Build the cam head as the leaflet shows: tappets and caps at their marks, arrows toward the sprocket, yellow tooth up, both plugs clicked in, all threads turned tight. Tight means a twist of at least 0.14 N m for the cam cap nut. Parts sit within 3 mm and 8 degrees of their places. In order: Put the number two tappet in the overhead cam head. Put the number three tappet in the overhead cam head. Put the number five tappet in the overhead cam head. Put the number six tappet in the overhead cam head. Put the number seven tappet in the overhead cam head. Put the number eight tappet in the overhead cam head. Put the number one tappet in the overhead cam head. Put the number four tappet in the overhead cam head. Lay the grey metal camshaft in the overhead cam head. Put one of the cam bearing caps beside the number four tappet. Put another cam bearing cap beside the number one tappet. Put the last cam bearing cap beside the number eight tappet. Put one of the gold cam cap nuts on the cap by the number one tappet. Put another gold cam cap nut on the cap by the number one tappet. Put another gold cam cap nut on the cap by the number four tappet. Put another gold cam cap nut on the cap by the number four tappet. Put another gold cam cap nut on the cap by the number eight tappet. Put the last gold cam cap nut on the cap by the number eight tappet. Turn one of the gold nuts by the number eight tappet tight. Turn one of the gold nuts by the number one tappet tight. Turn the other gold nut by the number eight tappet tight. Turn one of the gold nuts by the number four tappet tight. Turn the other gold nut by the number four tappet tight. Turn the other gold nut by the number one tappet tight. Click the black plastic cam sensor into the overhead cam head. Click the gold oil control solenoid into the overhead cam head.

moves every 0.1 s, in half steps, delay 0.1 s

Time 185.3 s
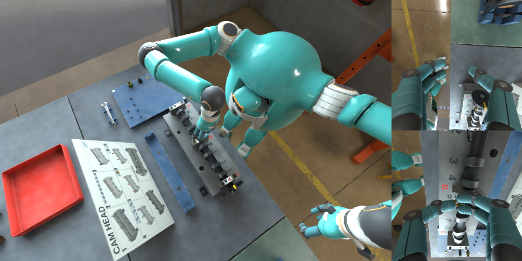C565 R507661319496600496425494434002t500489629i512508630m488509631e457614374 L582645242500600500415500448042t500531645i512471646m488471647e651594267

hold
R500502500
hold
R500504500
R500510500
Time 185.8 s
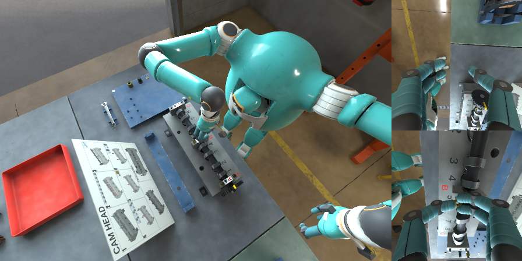C565 R507662319496600495425494434002t500489629i512508630m488509631e457615374 L582645242500600500415500448042t500531645i512471646m488471647e651594267

R500514500500504500500
R500512500500510500500
R501508498500526500500
R501508498500550500500
R501506498500554500500
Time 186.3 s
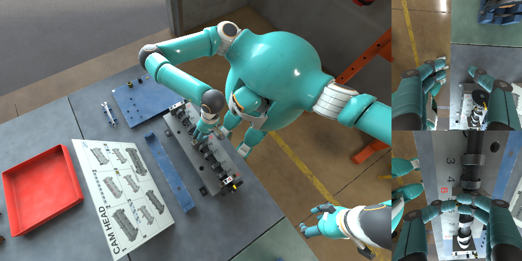C565 R507665319496600496416494446002t500489629i512508630m488509631e457616374 L582645242500600500415500448042t500531645i512471646m488471647e651594267

R501504498500530500500
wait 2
Rt500504498i500497498m500495497
Rt500502499i500499499m500498499
Rt500499500i500501500m500501500
Rt500498500i500502500m500502500
Rt500496500i500504500m500504500
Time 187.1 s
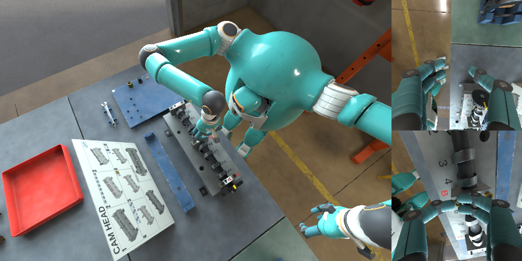C565 R507665319495600497407494464003t500488629i512508630m488509631e457616373 L582645242500600500415500448042t500531645i512471646m488471647e651594267

Rt500495500i500505500m500505500
Ri500506500m500506500
hold
Rt500500501m500502500
Rt500500501
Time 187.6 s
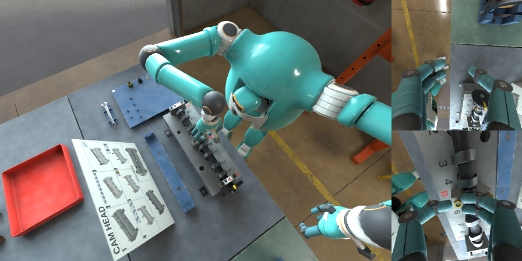C565 R507665319495600497407494464015t500483629i512515630m488516631e457616373 L582645242500600500415500448042t500531645i512471646m488471647e651594267

R500498500
R499486502
R496470505500498500500m500499500
R486462520500496500500
R477462542500492500500
R461474566500490500500
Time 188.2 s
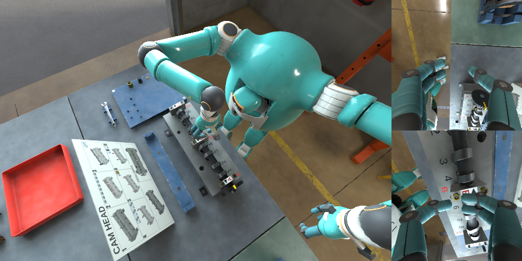C565 R505660321495600497408495462015t500483629i512516630m488516630e457613376 L582645242500600500415500448042t500531645i512471646m488471647e651594267

R451486583503490499500
R446498590503488499500
R445504592503488499500
R446510594503488499500
R447514593503488499500
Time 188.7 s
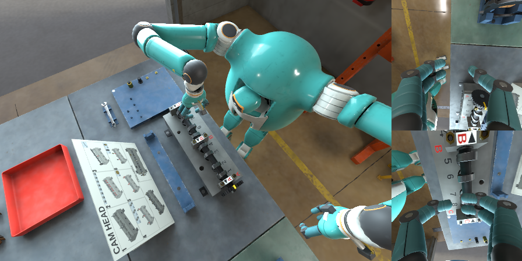C565 R492657343496600497412495453015t500483629i512516630m488515630e449612402 L582645242500600500415500448042t500531645i512471646m488471647e651594267

R445518592503488499500
R446520590501488498500
R448522591501488498500
R448524591503488499500
R448524591503488499500
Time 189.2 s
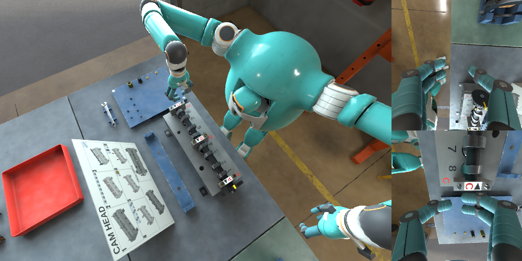C565 R477662368497600497418496443015t500483629i512516630m488515630e453610440 L582645242500600500415500448042t500531645i512471646m488471647e651594267

R449526589501488498500
R447528588500488500500
R446530590500488500500e588452568
R449530589501488498500
R447532588500488500500
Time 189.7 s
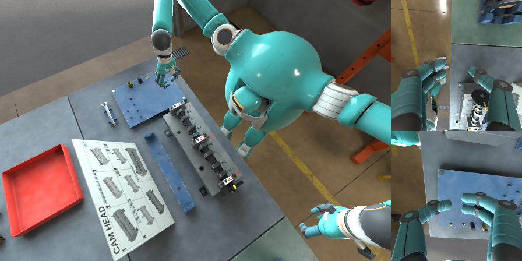C565 R463670393498600498425497434015t500483629i512516630m488515630e476597466 L582645242500600500415500448042t500531645i512471646m488471647e651594267

R447534588502488501500
R450536587502488501500
R451540585501488498500
R451544585501488498500
R452548582502488501500
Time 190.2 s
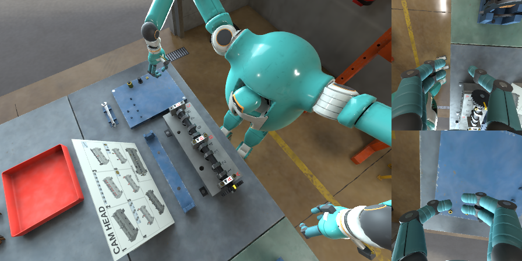C565 R448680417500600498433499426015t500483629i512516630m488515630e489590473 L582645242500600500415500448042t500531645i512471646m488471647e651594267

R455550576502488501500
R464550561502488501500
R476548544500492500500
R487534523500496500500
R496518509502498501500
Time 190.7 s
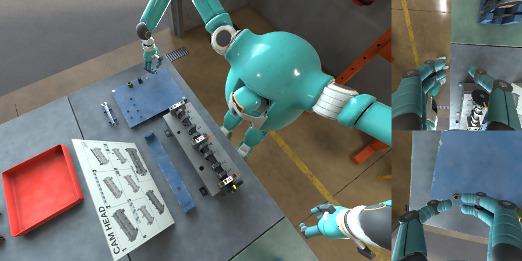C565 R437693435501600499441499419015t500483629i512516630m488515630e487592472 L582645242500600500415500448042t500531645i512471646m488471647e651594267

R499508502
hold
hold
R500512500494500504500
R500522500490498507500
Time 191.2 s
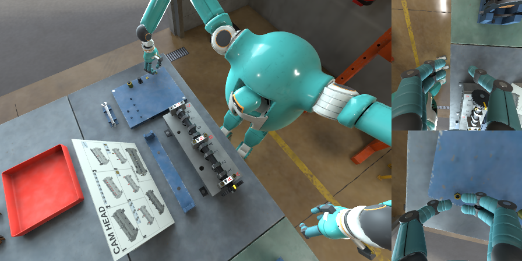C565 R437696436500600499441500419015t500483629i512516630m488515630e486593472 L582645242500600500415500448042t500531645i512471646m488471647e651594267

R502524501493498506500
R502522501497500503500
R500518500
R498514499
hold
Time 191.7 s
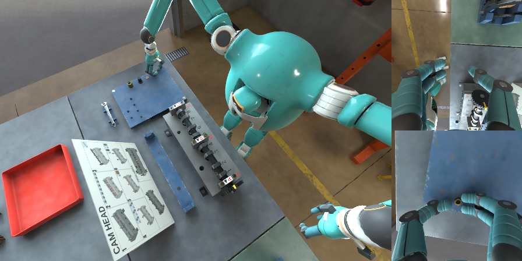C565 R437702436497600494442493419015t500483629i512516630m488515630e485594471 L582645242500600500415500448042t500531645i512471646m488471647e651594267

hold
Rt500503500i500496500m500496500
Rt500504500m500495500
Ri500496500m500495500
R500502500t500503501i500495500m500495500
